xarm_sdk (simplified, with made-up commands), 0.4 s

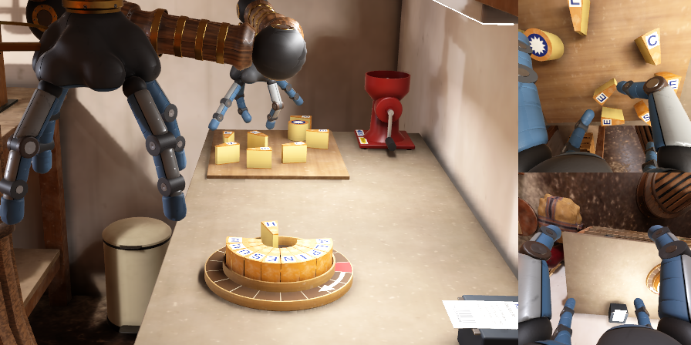R 756 -198 311, 0 0 -100, 0 100 0, 195, tips 0 -110 179, 109 0 179, 0 109 179, -109 0 179. L 165 778 96, 2 7 -100, 99 -17 0, 68, tips 0 44 179, 146 0 158, 0 -43 179, -146 0 158. Base. Camera 1370 -680 573, -60 73 -31, 77 64 1
right.set_servo_cartesian([756.4, -198.2, 311.0, -180.0, -0.1, -180.0])
right.set_gripper_position(850)
right.move_thumb(0.0, -109.6, 178.9)
right.move_index(109.4, 0.0, 179.0)
right.move_middle(0.0, 109.4, 179.0)
right.move_ring(-109.4, 0.0, 179.0)
left.set_servo_cartesian([164.7, 778.2, 95.6, 179.8, -4.3, 80.3])
left.set_gripper_position(294)
left.move_thumb(0.0, 43.7, 178.9)
left.move_index(145.6, 0.0, 157.9)
left.move_middle(0.4, -43.5, 179.1)
left.move_ring(-145.8, 0.0, 157.5)
base.move(0.0, 0.0, 0.0)

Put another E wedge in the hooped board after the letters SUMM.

right.set_servo_cartesian([756.8, -198.7, 310.6, -180.0, -0.1, -180.0])
left.set_servo_cartesian([165.4, 777.7, 87.4, 180.3, -4.6, 80.2])
left.move_thumb(0.0, 43.0, 178.9)
left.move_index(145.3, 0.0, 158.3)
left.move_middle(0.4, -42.8, 179.1)
left.move_ring(-145.9, 0.0, 157.4)
